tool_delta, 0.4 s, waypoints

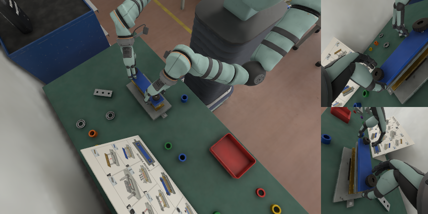R -143 600 405, 0 100 0, -2 0 -100, 54, tips 12 5 104, 21 72 105, 5 72 105. L -46 599 278, 0 100 0, 85 0 53, 53, tips 13 -7 104, 20 -72 105, 5 -72 105. Base. Camera 1560, -4 93 36, 100 5 0

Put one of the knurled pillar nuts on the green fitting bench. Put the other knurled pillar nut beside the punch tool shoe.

R500500498500500500489t500506500i499495500m500495500 L500500500500500500489t500495500i500505500m500505500 B500500500
